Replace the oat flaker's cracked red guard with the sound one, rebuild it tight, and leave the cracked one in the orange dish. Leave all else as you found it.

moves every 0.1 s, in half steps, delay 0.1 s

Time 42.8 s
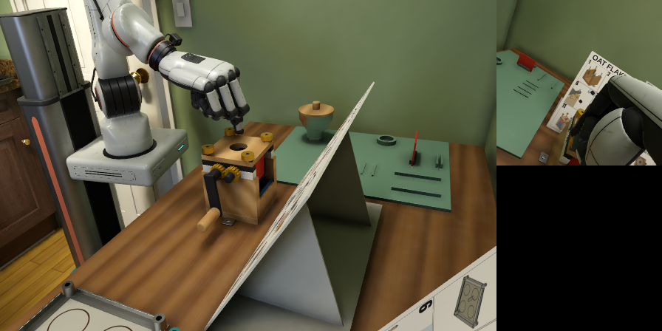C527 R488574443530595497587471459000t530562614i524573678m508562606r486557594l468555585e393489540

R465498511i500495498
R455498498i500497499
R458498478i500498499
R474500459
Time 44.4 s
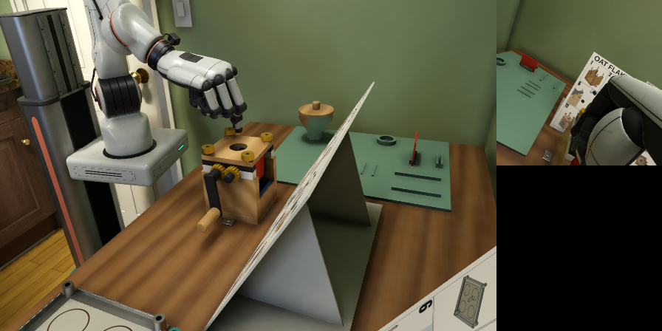C527 R487574445530595497587471459000t530562614i523577680m508562606r486557594l468555585e391490542

R457500480
R469500456i500495498
R499500454i500501500
R529500463i499503501
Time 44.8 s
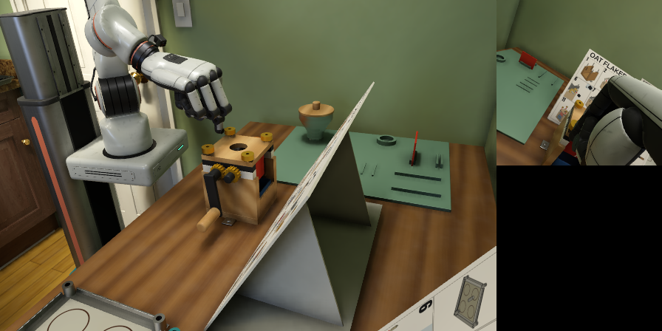C527 R479574442531595496586471459000t530562614i525564676m508562606r486557594l468555585e393490543

R542500486i500502501
R536500509i500502501
R524498527i499503501
R515498534
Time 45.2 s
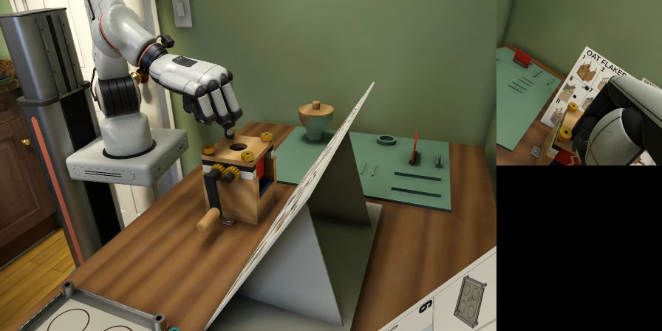C527 R486574437529596497587472459000t530562614i524569677m508562606r486557594l468555585e395489536

R507500533
R496500529i501494498
R488498526
R477498521
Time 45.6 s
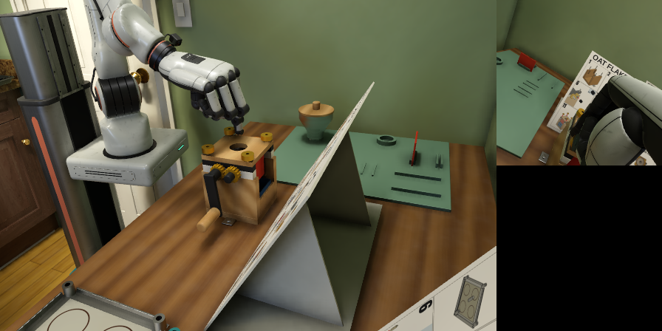C527 R488574443530595497587471459000t530562614i523574679m508562606r486557594l468555585e393489540

R467498511i501494498
R457500498i500496499
R458498478i500497499
R468500458i500498499
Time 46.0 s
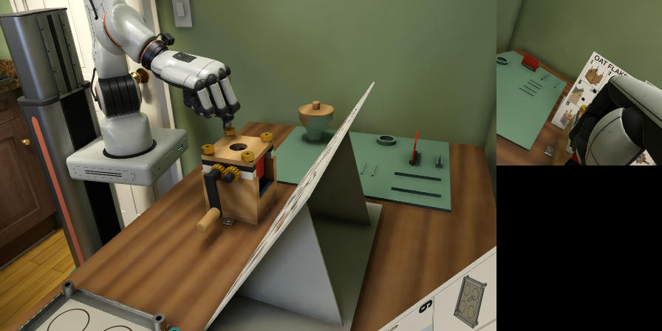C527 R482574446530595496587471459000t530562614i525566676m508562606r486557594l468555585e391490545

R495502450i500501500
R529502451
R555500462
R565498473
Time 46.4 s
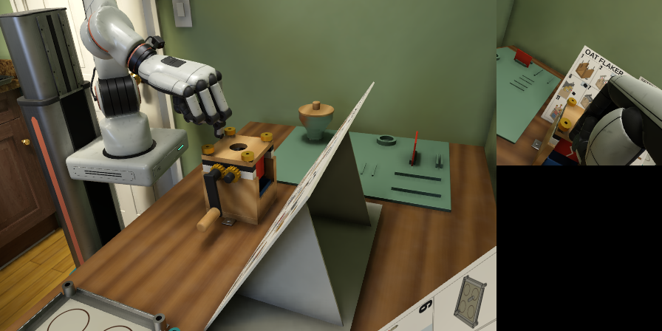C527 R481574436530595497587471459000t530562614i525567676m508562606r486557594l468555585e395489536

R550498485
R524498497
hold
hold
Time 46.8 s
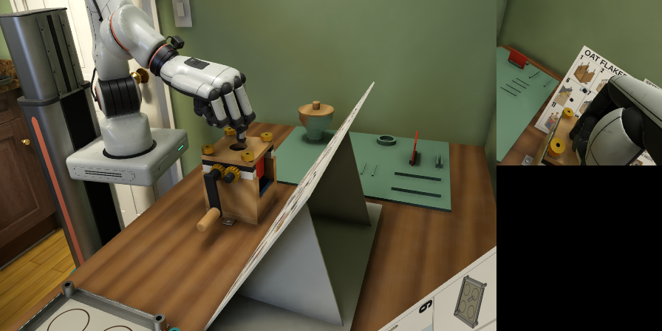C527 R491574431529596498587472459000t530562614i525568676m508562606r486557594l468555585e398489529

hold
R526500484
R552498470
R564500471
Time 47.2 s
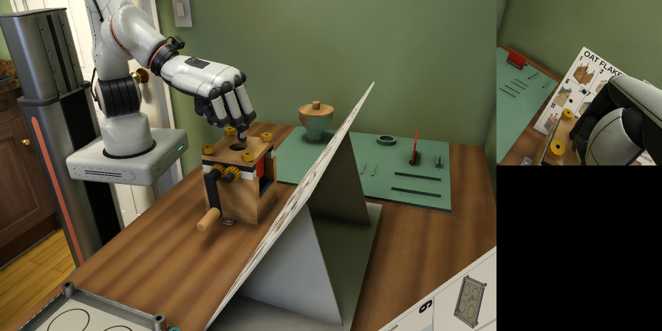C527 R493574430530595497587471459000t530562614i525568676m508562606r486557594l468555585e399489528

R562498481
R549498503
R534498523
R513496535
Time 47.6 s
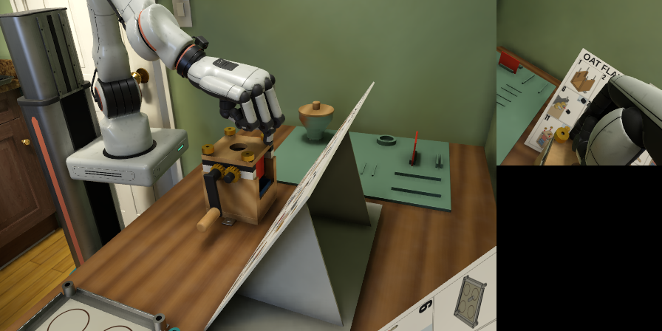C527 R506574426529596498587473459000t530562614i525568676m508562606r486557594l468555585e405490520

R497496535i499504502
R492498531i499503501
R494498531
R493498537i501495499
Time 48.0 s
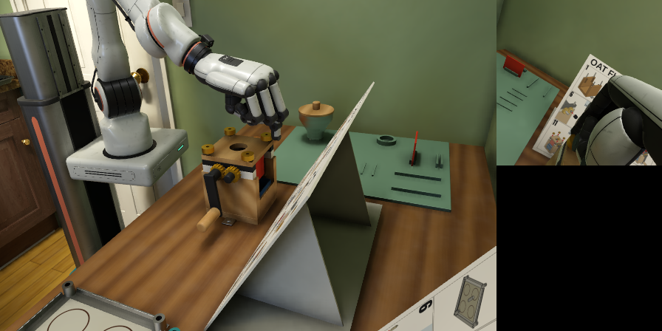C527 R507574433530595496587471459000t530562614i523577679m508562606r486557594l468555585e402489524

R483498539i501493498
R458498516i501494498
R442498488i501495498
R460500461i500497499
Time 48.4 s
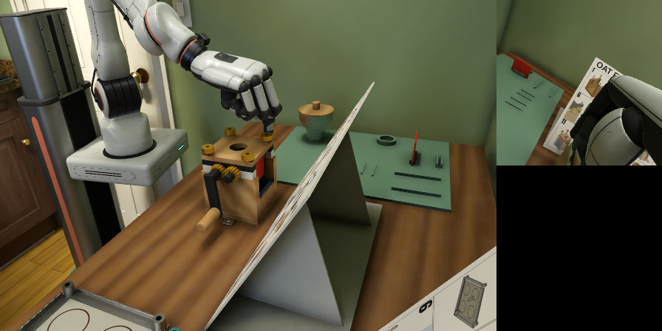C527 R503574439530595496586471459000t530562614i524571677m508562606r486557594l468555585e398489530

R490500445i501496499
R523502450
R542500470i500500501
R542498496
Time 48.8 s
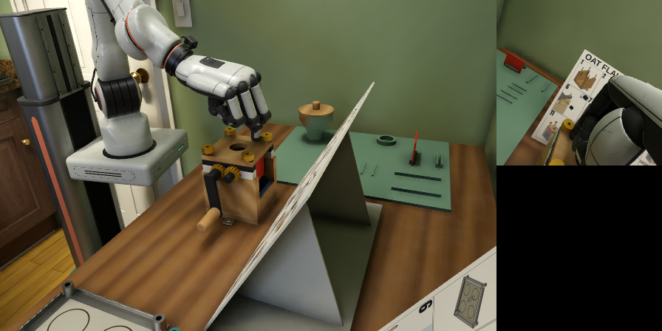C527 R500574429530595497587471459000t530562614i525566676m508562606r486557594l468555585e401489524

R531498520i499506502
R523498533i499504501
R513498536
R503498534
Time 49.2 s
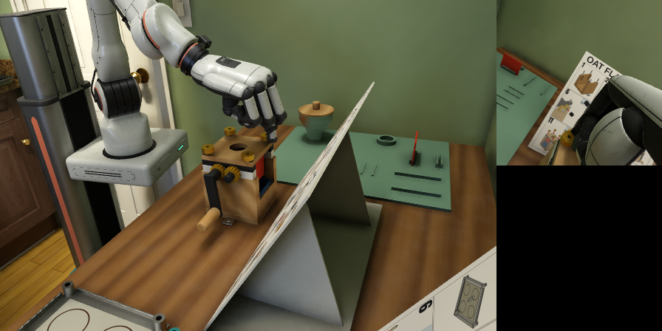C527 R507574430530595497587472459000t530562614i524572678m508562606r486557594l468555585e403490522

R492500531
R481500525i501496499
R470498516i501495499
R460498504i501495499
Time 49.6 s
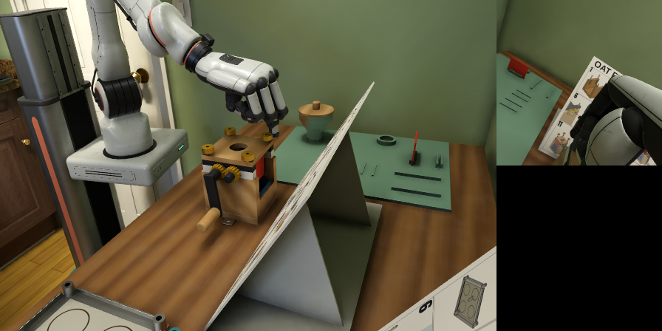C527 R507574436530595497587471459000t530562614i524571678m508562606r486557594l468555585e401489526

R456498490i500494498
R463498467
R481500454i499500500
R514502458i500502501
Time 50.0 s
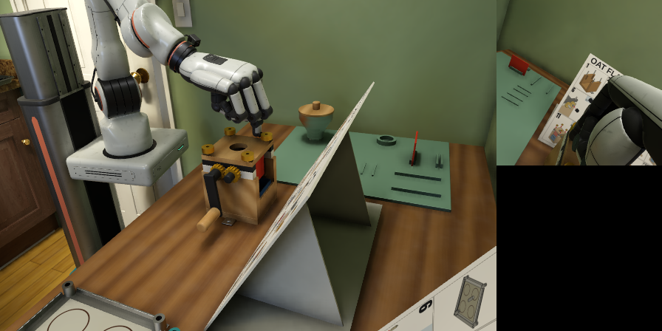C527 R499573434531595496586471459000t530562614i525566676m508562606r486557594l468555585e399489528

R538500472
R540500496
R533498519
R523498533i499504501
